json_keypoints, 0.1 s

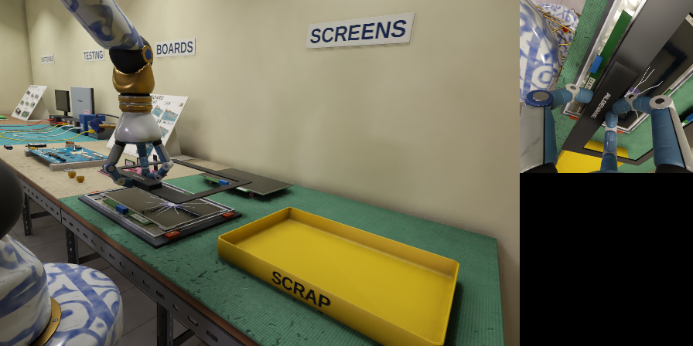R 341 127 68, 7 1 -100, 100 -1 7, 23, tips 0 -28 133, 8 13 128, -8 13 128. Base. Camera 30 -413 247, 78 59 -23, 62 -78 8
{"arm": {"points": [332.3, 125.8, 187.7, 320.0, 126.7, 66.4, 362.5, 126.4, 69.6], "thumb": [0.0, -27.8, 133.1], "index": [8.0, 12.9, 127.7], "middle": [-7.7, 12.9, 127.8]}, "base": [0.0, 0.0, 0.000]}

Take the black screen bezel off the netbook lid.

{"arm": {"points": [373.4, 82.9, 187.3, 365.7, 83.7, 66.7, 393.4, 83.5, 68.1], "thumb": [0.0, -3.0, 116.9], "index": [-5.1, -3.4, 111.2], "middle": [5.8, -3.4, 111.3]}}
